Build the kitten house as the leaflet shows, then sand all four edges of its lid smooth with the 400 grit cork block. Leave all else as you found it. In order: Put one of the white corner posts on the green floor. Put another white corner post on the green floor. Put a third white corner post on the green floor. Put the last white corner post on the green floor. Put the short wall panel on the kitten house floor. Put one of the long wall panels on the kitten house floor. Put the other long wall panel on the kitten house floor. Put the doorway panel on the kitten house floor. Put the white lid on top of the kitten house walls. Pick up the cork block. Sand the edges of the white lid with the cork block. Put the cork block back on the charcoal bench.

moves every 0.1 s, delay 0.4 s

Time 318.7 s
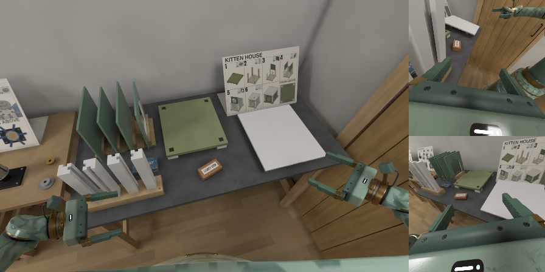C553 R590640328430529566567493574110e610600225 L438653294589529535538491408110e392597215 E498552

hold
B500499503
B501496510
B503491519
B504487528
B505484538
B506480547
B507476554
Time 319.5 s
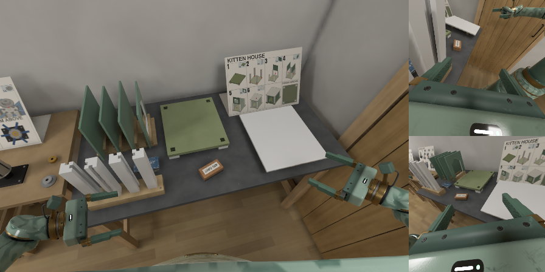C553 R590640328430529566567493574110e610600225 L438653294589528535538491408110e393597215 E498552

B508473562
B510471568
B511469573
B511467577
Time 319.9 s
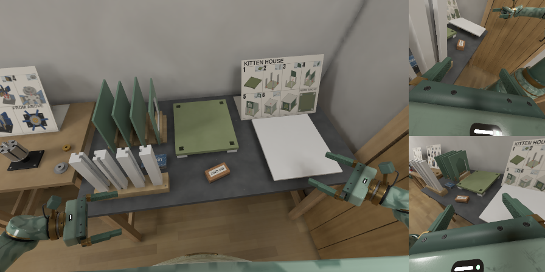C553 R590640328430529566567493574110e609600223 L438653294589528535538491408110e391597217 E498552

B511466579
B512465580
B512465581
B512466580
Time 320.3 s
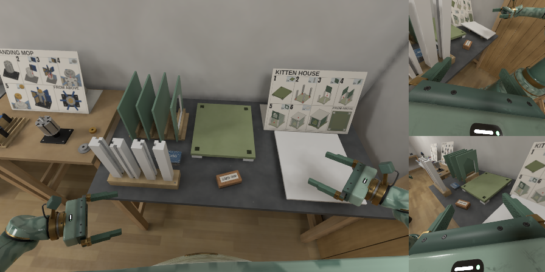C553 R590640328430529566567493574110e610600225 L438653294589528535538491408110e392597215 E498552

B511467577
B510468574
B510470569
B509473563
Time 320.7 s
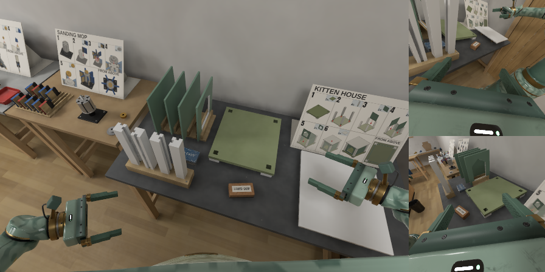C553 R590640328430529566567493574110e607600221 L438653294589529535538491408110e389597218 E498552

B508476556
B507479548
B505482541
B504486532
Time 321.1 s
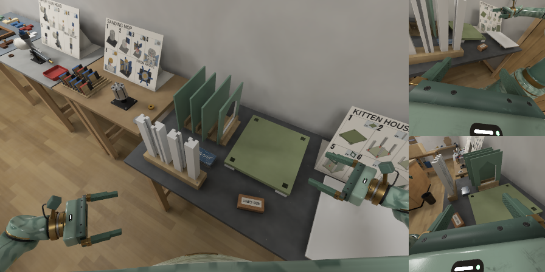C553 R589640328430529566567493574110e609600225 L438653294589529535538491408110e392597215 E498552

B503490522
B501495512
L499500500
hold
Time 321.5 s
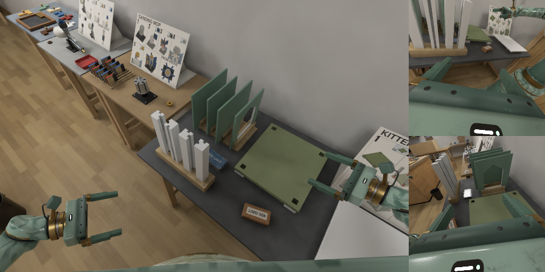C553 R590640328430529566567493574110e609600223 L438653294589529535538491408110e391597216 E498552

hold
hold
hold
hold
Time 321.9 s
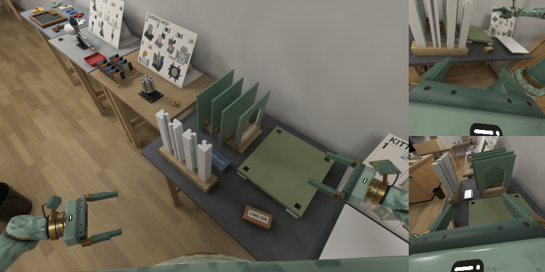C553 R590640328430529566567493574110e610600225 L438653294589528535538491408110e392597215 E498552

hold
R500501500 L500501500
R500506500e505502500 L500506500e497504502
R500513500e508507500 L500513500e494509502
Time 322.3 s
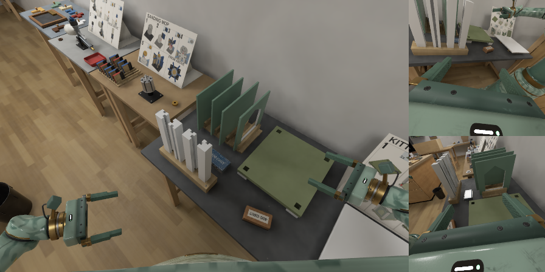C553 R590640328430529566567493574110e609600225 L438653294589529535538491408110e392597215 E498552

R500520500e507514500 L500519500e494515502
R500524500e505517501 L500524499e496519503
R500526499e504518502 L500526499e498520504
R500523499e503518501 L500523500e498519503
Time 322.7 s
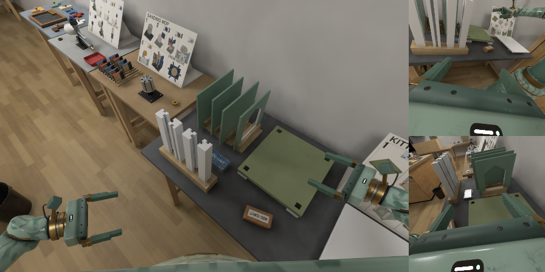C553 R590640328430529566567493574110e610599225 L438653294589528535538491408110e392596215 E498552

R500522500e503518501 L500521500e498519502
R500521500e503518501 L500521500e498519501
R500519500e503518500 L500520500e498519501
R500519500e503518500 L500520500e497518501
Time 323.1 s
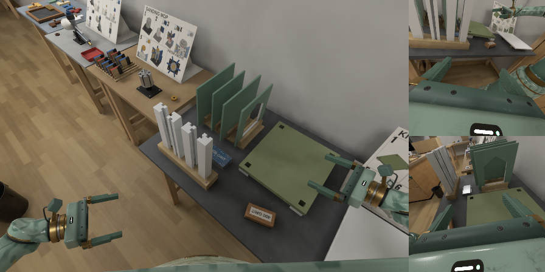C553 R590642327430529566567493574110e613597225 L438655293589528535538491408110e390595216 E498552

R500521500e502519501 L500521500e498519502
R500520500e502518501 L500520500e498519502
R500518500e503517500 L500518500e497517501
R500515500e505516499 L500515500e495516500
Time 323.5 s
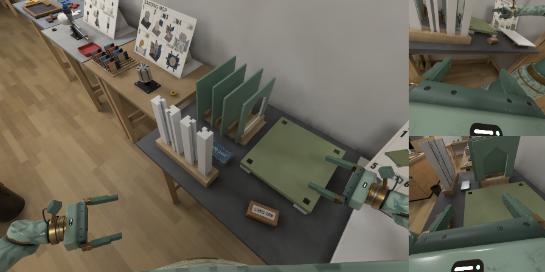C553 R590642325430529566567493574110e614595224 L438654292589529535538491408110e389594215 E498552

R500509500e505510498 L499509500e495510499
hold
hold
hold
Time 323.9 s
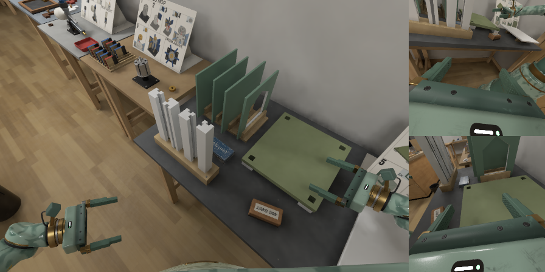C553 R590641324430529566567493574110e615594223 L438654290589529535538491408110e388593214 E498552

hold
R500500500
L500501499499499500500
L497507494497496500500
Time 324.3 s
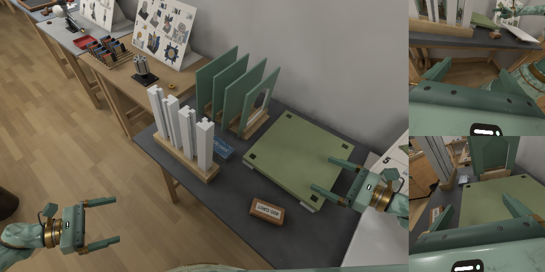C553 R590640323430529566567493574110e617594222 L438652290589529535538492408110e387593213 E498552

L490520486492490500500
L482533474486484501500e512503473
L475544459482478502500e517501462
L468549445479474503500e519496455
L464548434477474504500e519492454
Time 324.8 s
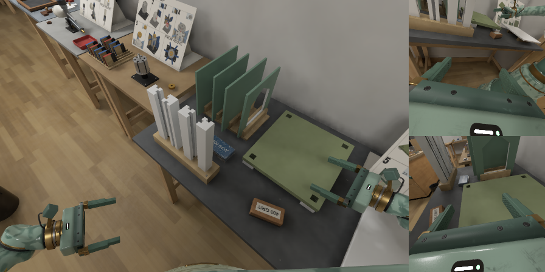C553 R590640323430529566567493574110e617594221 L438654289588529536541490409110e387593212 E498552

L465541432478476505500e517488458
L470530439482480505500e514487466
L480518457488487504500e510490478
L491508479494494502500e505495490
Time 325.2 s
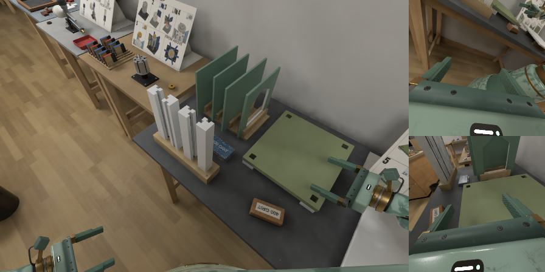C553 R590640323430529566567493574110e617594222 L425674268571545554569467436110e396592193 E498552

Le501498497
L499501500
L500500500
hold
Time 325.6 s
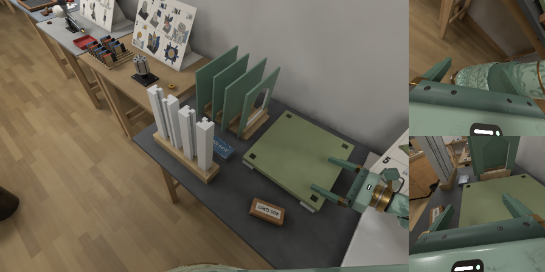C553 R590640323430529566567493574110e617594222 L415684247555561558584460462110e400588183 E498552

hold
hold
R496499501499499501500
R489498504498498502500
R480497508497496503500
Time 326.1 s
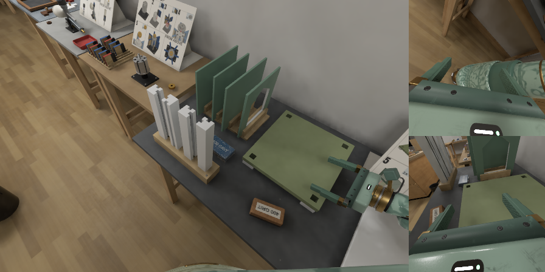C553 R590640323430529566567493574110e617594222 L414685245554562557584460464110e400588182 E498552

R470494511496495505500e495507514
R461491513495493506500e493509518
R452489515493491506500e494508524
R446486516492489506500e494507529
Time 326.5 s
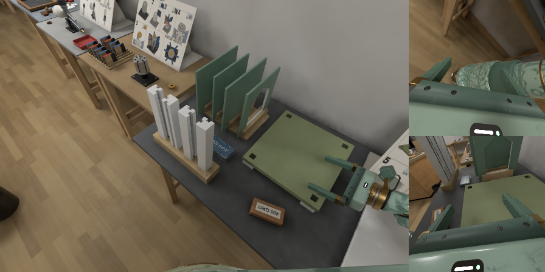C553 R587639324428529563565496576110e617594223 L414685245554562557584460464110e400588182 E498552

R441481515491488505500e493506533
R437478514490487503500e493503537
R435475511489487501500e492500541
R435474508489487498500e491497544
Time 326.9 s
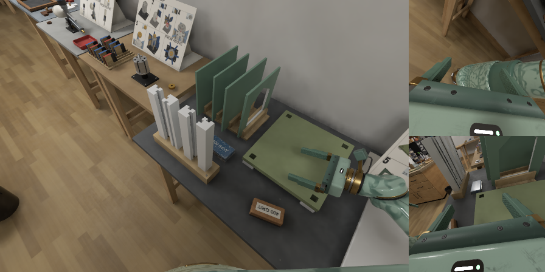C553 R568635330419527552556508583110e614597231 L414685245554562557584460464110e400588183 E498552

R437473506489488495500e491493547
R442472503489489492500e491489548
R446472500491491490500e491484549
R451474498493494487500e491479547
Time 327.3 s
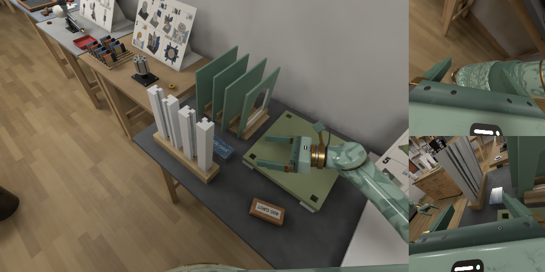C553 R540626336410531531539523589110e611599247 L414685245554562557584460464110e400588183 E498552

R459476497494497485500e491475545
R466478497496500484500e491471543
R473480499499502484500e492467540
R480482501501505485500e492464536
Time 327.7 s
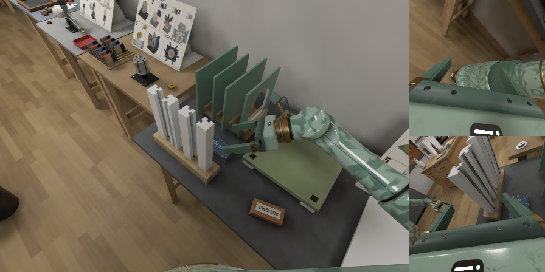C553 R515614336412545513529532590110e606594267 L414685245554562557584460464110e400588182 E498552

R486484502502507486500e493463531
R491485503504509488500e493464526
R495485505505510489500e494464522
R498486506505509491500e495466518
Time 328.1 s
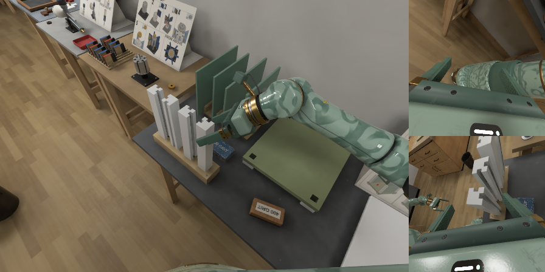C553 R500604336427567513540526588110e601578289 L414685245554562557584460464110e400588182 E498552

R500487507506509493500e496468515
R502489507506509495500e497472511
R503490506505507496500e497476508
R503492504504506497500e499481505
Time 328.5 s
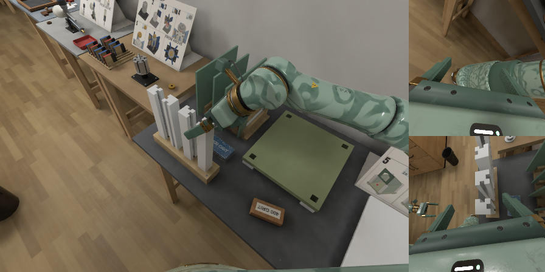C553 R497598337440576526553514583110e599567297 L414685245554562557584460464110e400588183 E498552

R503494504503505498500e498485504
R501495503502503499500e498490503
hold
hold
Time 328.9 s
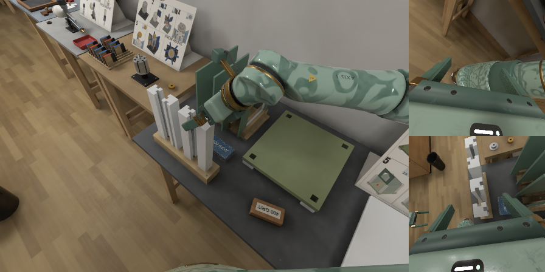C553 R498593340449577539564503577110e597554302 L414685245554562557584460464110e400588182 E498552

R501500499500500500460
R501500499500500500460
R500500500500500500463
hold
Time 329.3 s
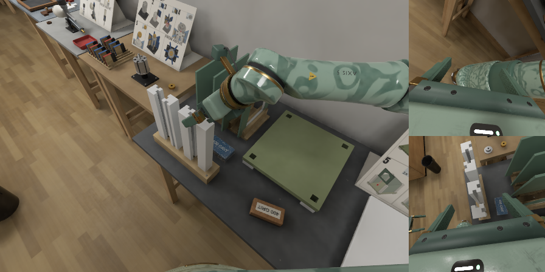C553 R498592341452576543567501575110e597550304 L414685245554562557584460464110e400588182 E498552

hold
hold
hold
hold
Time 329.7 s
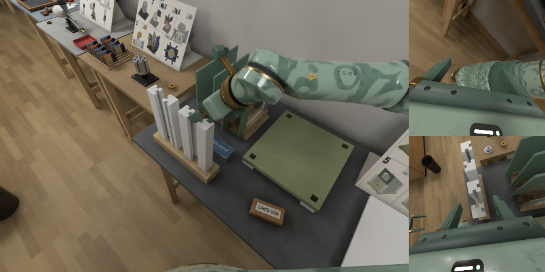C553 R499592341452576543567501575062e597550304 L414685245554562557584460464110e400588182 E498552

hold
R499506500501500500500
R498516500
R497523500502500500500
R497525500
R499525500501500500500
R500523500
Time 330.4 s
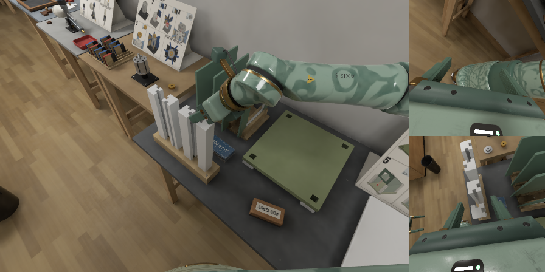C553 R498594341452576543567500575062e596551304 L414685245554562557584460464110e400588182 E498552

R500519499
R500515499
R500510500
hold
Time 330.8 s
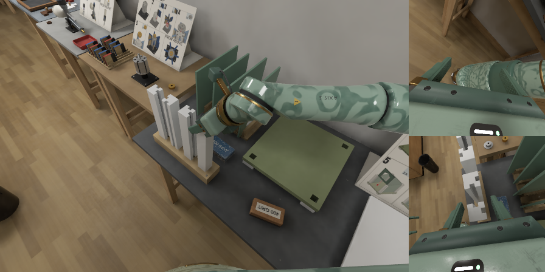C553 R497606341452575544567499575062e595559302 L414685245554562557584460464110e400588182 E498552

hold
R500499499500500500460
R500499499500500500460
R501500500500500500460
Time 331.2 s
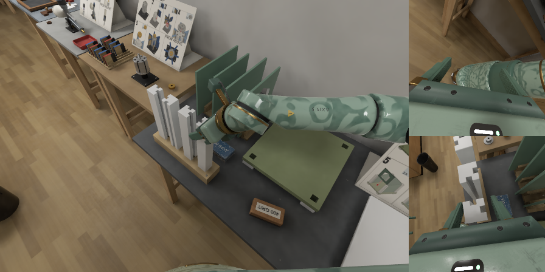C553 R497611341452575545567499575062e594562302 L414685245554562557584460464110e400588182 E498552

R501500500500500500464
hold
hold
R500488500
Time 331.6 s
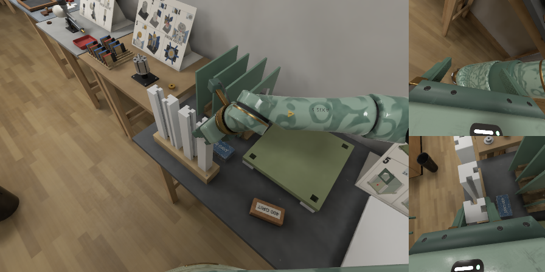C553 R497611341451575544566499575036e595562302 L414685245554562557584460464110e400588182 E498552

R500476500
R500466501e501476506
R503463499e505475504
R518470494
R534482489
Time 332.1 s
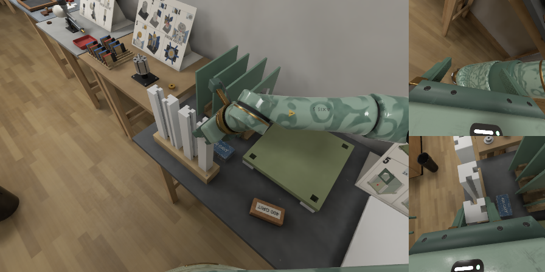C553 R497609341452575544567499575036e595561302 L414685245554562557584460464110e400588182 E498552

R545491485
R549497483
R551500482
R551500482
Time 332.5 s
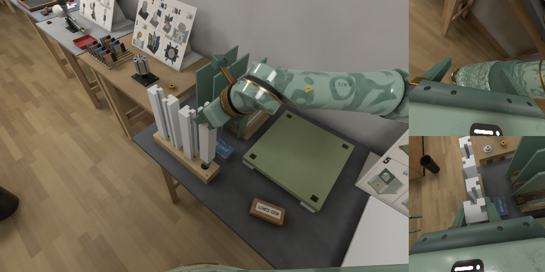C553 R501595340452576545567498575036e599552302 L415685245554562557584460464110e401588182 E498552

R551500482
R551500482e535487449
R551500482
R551499482
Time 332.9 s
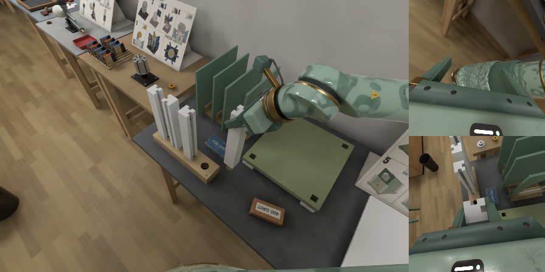C553 R524593333452575545567498575036e622549284 L414685245554562557584460464110e400588182 E498552

R551500482
R551500483
R551500483
R551500483
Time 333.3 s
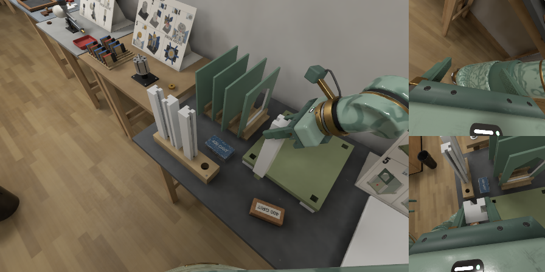C553 R546594325452575545567498575036e636544261 L414685245554562557584460464110e400588183 E498552

R550500483e500490452
R546500485
R532505489
R517512494
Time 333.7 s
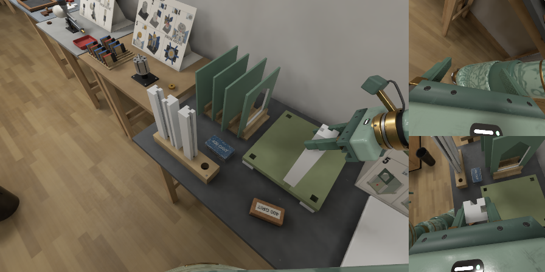C553 R565593319452575545566498575036e640539242 L414685245554562557584460464110e400588183 E498552

R507516498
R502515500
R501509499
R501502499
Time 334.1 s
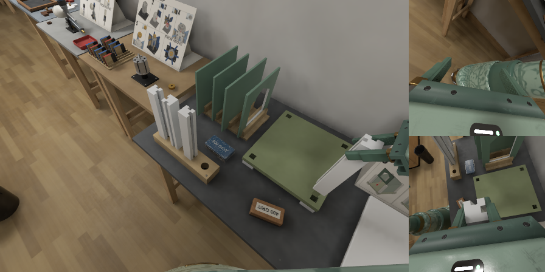C553 R585595313452575545566498575036e640535224 L414685245554562557584460464110e400588183 E498552

hold
hold
hold
R499500500
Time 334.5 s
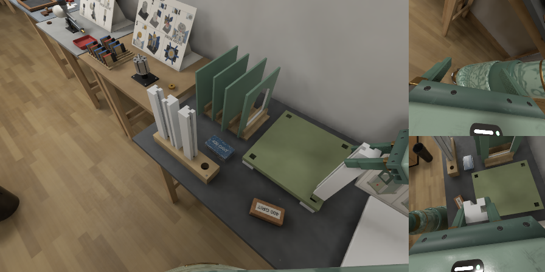C553 R586600313452576544566498575036e640536225 L414685245554562557584460464110e400588182 E498552

R499501501
R499502501
R499504500
R499504499
R500504500
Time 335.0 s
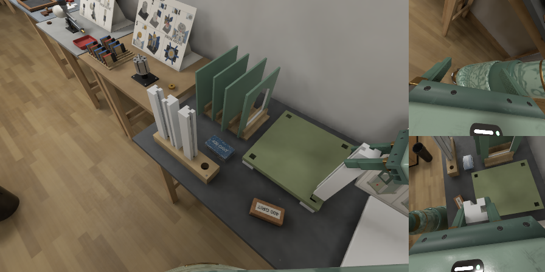C553 R586601313452576544566498575036e640536226 L414685245554562557584460464110e400588183 E498552

R500505500500500500500
R500505500
R500504500
R500504500
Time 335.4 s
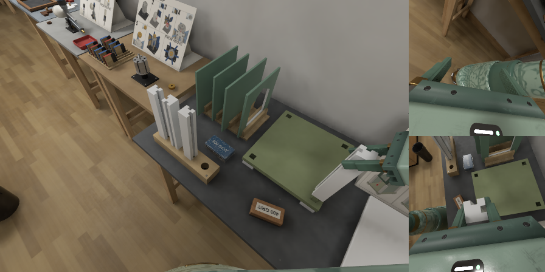C553 R585603313452576544566498575036e640536227 L414685245554562557584460464110e400588183 E498552

R500505499
R501505499
R501504500
R500504500
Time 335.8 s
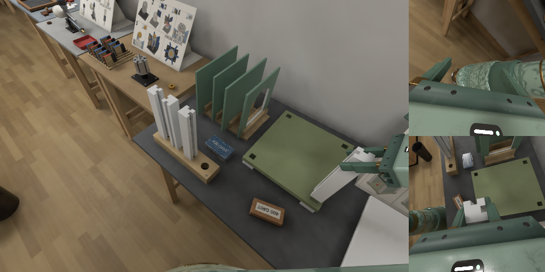C553 R585605313452576544566499575036e640536228 L414685245554562557584460464110e400588183 E498552

R500504500
R500505500
R500505499
R500504499
